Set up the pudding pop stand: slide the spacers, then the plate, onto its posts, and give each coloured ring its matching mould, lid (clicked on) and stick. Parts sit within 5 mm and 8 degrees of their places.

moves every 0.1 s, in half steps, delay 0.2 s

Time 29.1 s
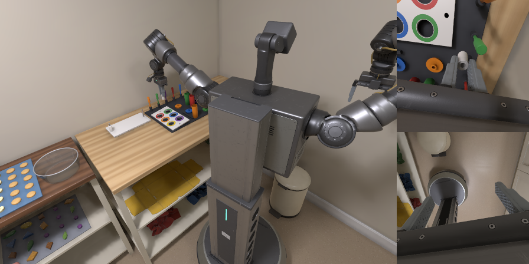C536 R671622451500600500578500437110e675546389 L427659585499600500442499581019e443563528

L475390472e531440465
L464400461e524448461
L448424445e508462455
L433460430e487478451
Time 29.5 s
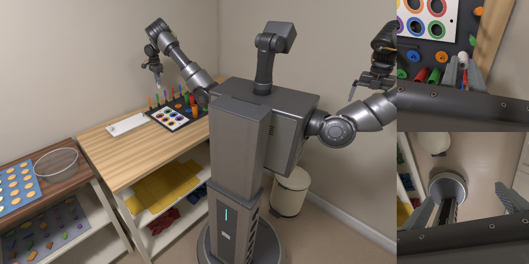C536 R671622451500600500578500437110e675546389 L423636581499600500442500582019e449550521

L422502421e469496451
L420532422e457510454
L426558427e452522461
L435574434500500500500e450532467
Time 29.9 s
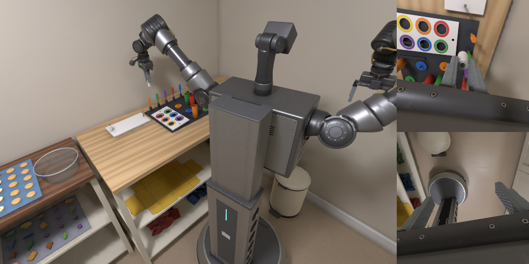C536 R671622451500600500578500437110e675546389 L412629569500600500442499581019e447545512

L448588447
L462598460
L477594476
L489574489
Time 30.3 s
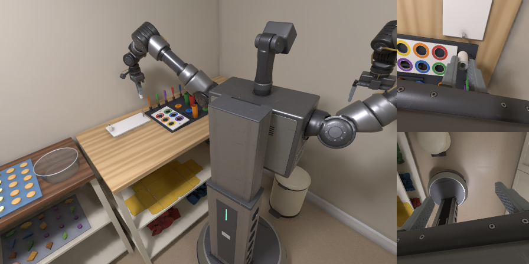C536 R671622451500600500578500437110e675546388 L398643557500600500442500581019e437551505

L496544496
L500518500
hold
hold
